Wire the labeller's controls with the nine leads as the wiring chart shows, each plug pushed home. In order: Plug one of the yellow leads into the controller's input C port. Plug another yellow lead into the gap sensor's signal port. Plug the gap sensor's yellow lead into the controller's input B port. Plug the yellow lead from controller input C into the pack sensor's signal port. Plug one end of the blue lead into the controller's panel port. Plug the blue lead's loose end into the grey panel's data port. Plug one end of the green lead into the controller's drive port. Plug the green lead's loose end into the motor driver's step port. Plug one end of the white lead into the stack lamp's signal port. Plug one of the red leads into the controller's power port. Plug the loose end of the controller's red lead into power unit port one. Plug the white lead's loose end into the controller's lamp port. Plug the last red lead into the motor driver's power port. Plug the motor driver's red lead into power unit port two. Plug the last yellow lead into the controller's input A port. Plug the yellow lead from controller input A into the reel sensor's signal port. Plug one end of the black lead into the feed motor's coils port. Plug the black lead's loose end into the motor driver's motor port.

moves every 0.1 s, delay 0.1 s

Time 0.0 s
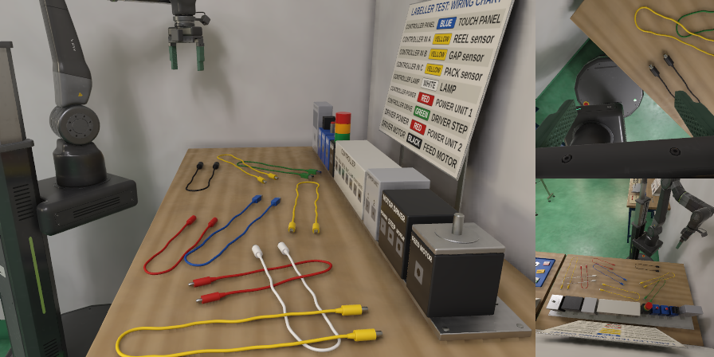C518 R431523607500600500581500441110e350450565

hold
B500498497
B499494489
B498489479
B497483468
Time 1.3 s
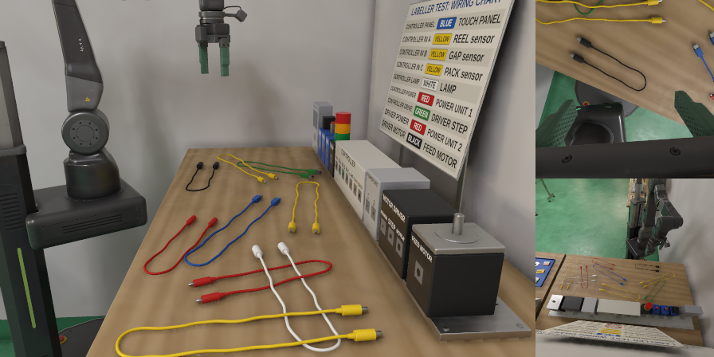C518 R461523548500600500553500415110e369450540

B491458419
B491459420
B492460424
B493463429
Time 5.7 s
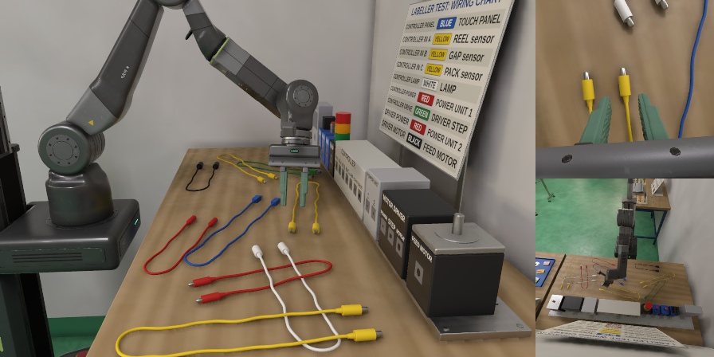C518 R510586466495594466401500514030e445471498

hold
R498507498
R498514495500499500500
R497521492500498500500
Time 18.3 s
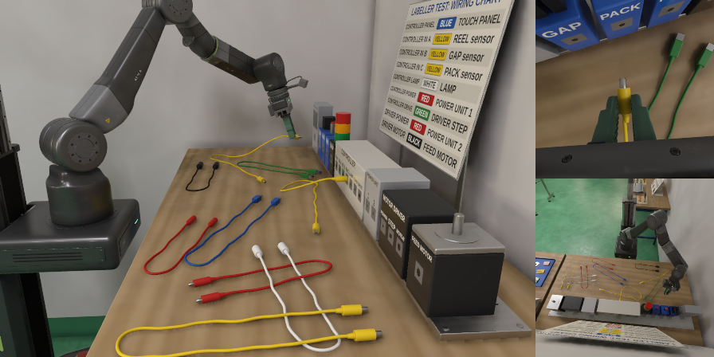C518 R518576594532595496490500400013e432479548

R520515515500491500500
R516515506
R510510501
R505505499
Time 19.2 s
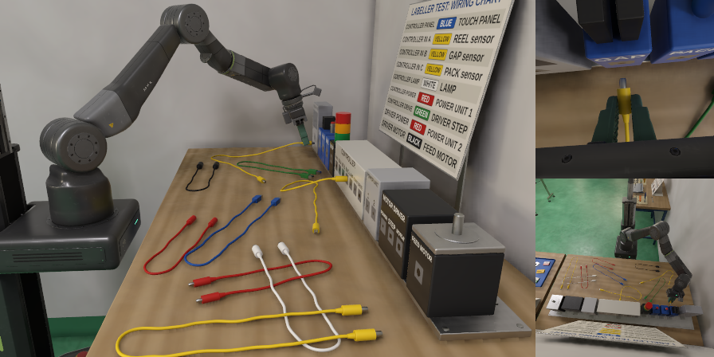C518 R529583602532595501505500400013e441489554

R506500499
R508500499
R508499499
R508499499
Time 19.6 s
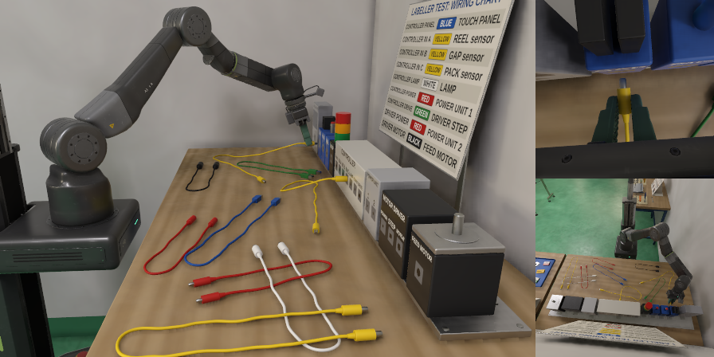C518 R532584602532595501505500400013e442491554

R509499499
R509499499
R509499499
R510499499
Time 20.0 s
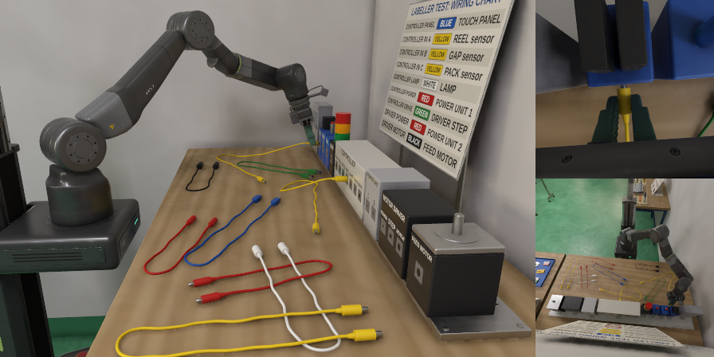C518 R535584603531595501505499400013e444494555

R511499500
R509499500501499498500
hold
hold
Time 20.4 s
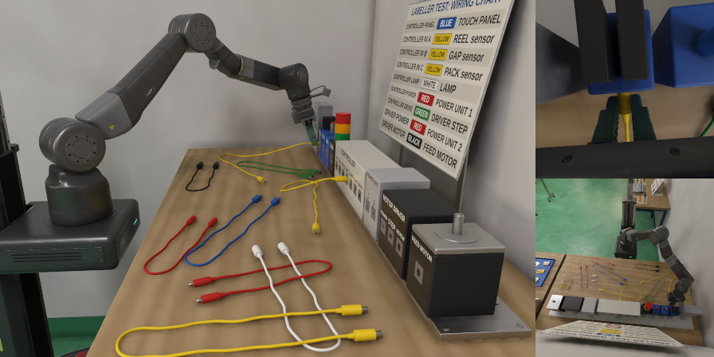C518 R536584603531595501506499400013e446495555

R502499499
R498499499
R497499499
hold
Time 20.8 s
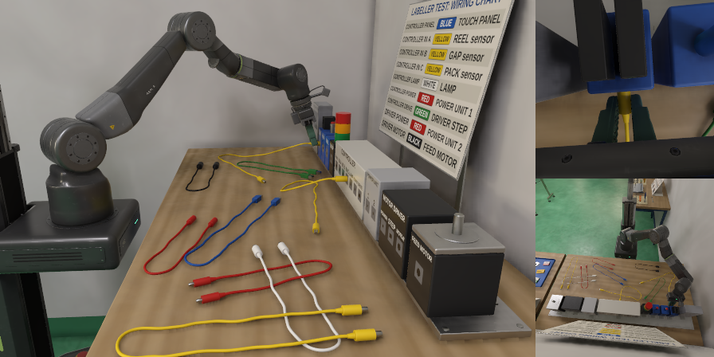C518 R536584603532595502506500400013e445494555

hold
R498499498500500500512
hold
hold
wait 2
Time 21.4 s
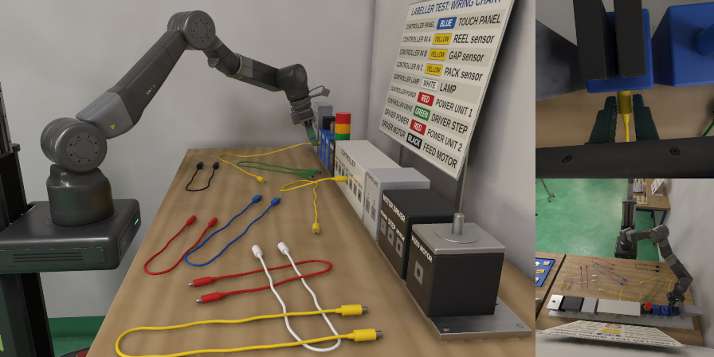C518 R536584602533595502506500400026e445493555

hold
R499496499
R499491499
R495485497500502500500
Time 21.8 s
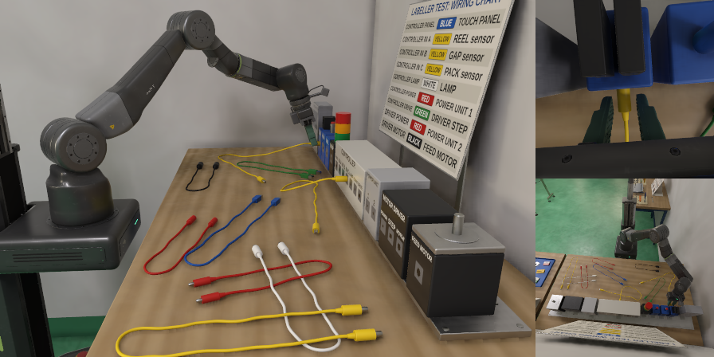C518 R535583602532595502506500400025e444493554

R490480493500504500500
R483480485500509500500
R475486475500516500500
R467495464500524500505
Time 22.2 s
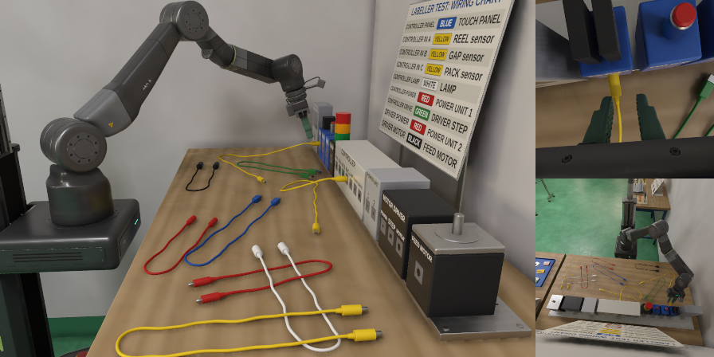C518 R530576598532595499496500400025e441488552

R461504455500530500500
R457511450499533499500
R455513448499535499500
R455513448500535500500
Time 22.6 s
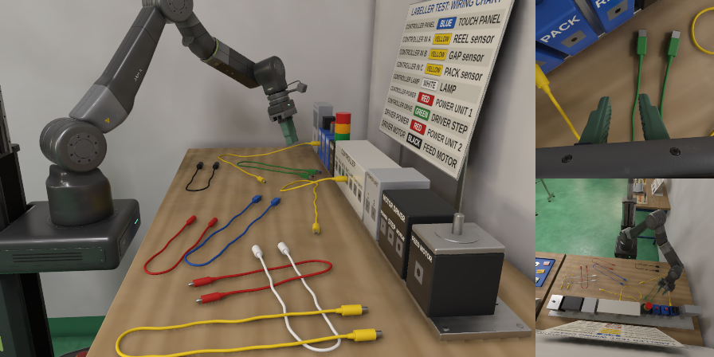C518 R514579579530594485454500411030e432477545

R455513448500535500500
R457512452499532500500
R462511458499528500500
R471508468499522501500
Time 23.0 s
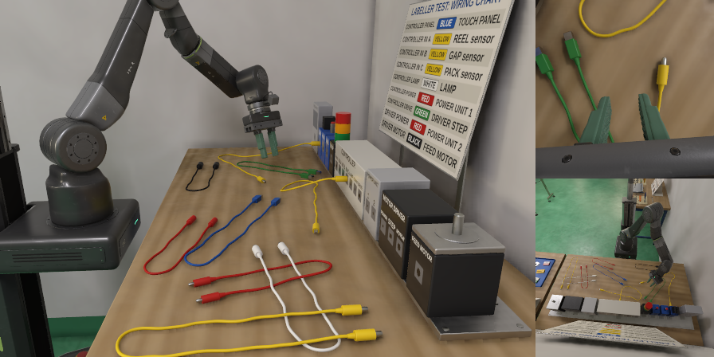C518 R496584558520594473418501443030e426469538

R481505478499515501500
R490503488500508500500
R495501495500503500500
hold
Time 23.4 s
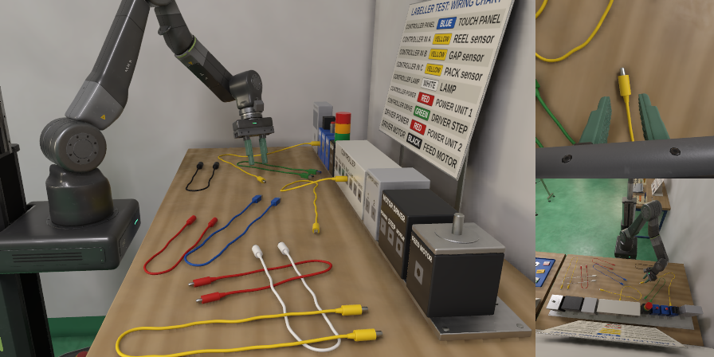C518 R489586550514594469408501460030e424467535

hold
hold
R501506497500499500500
R503514494500497500500
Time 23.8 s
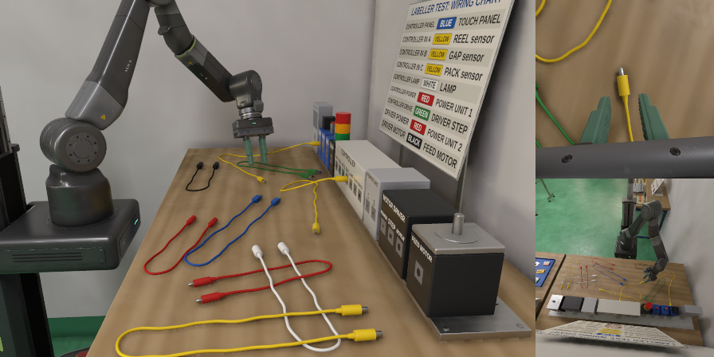C518 R489586550514594469408500460030e424467535

R504521492500496500500
R503523492500496500500
R502518493
R501511495
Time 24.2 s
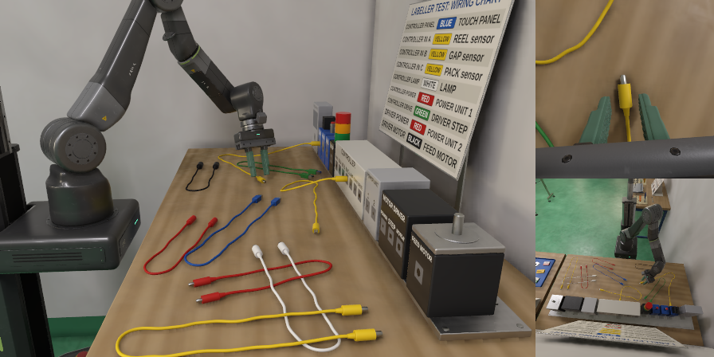C518 R491595547515594469411500455030e429470537

R500504497
hold
hold
R499499499501500500470
hold
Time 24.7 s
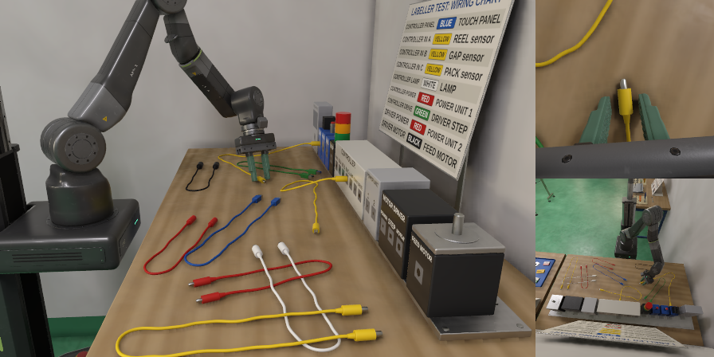C518 R492597547515594469411500455030e430472538

R499499499500500500500
hold
hold
hold
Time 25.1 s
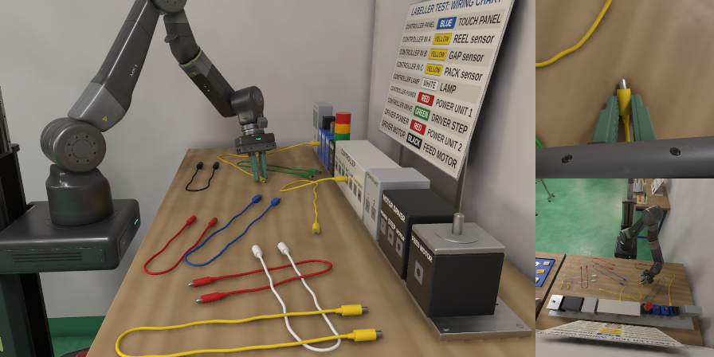C518 R491597547515594470411500455014e430472538

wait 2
R500496499
R500491499500499500500
R502482497500496500500
R506474493500492500500
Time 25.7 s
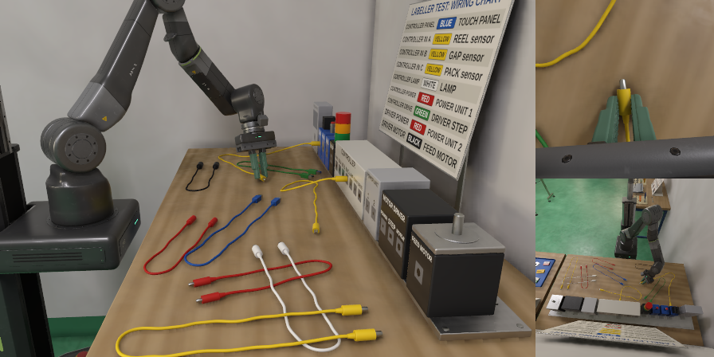C518 R492595546516594470411500454013e430471537

R512466487501484500500
R518463481501477500500
R526466473500471500500
R533474466500466500500
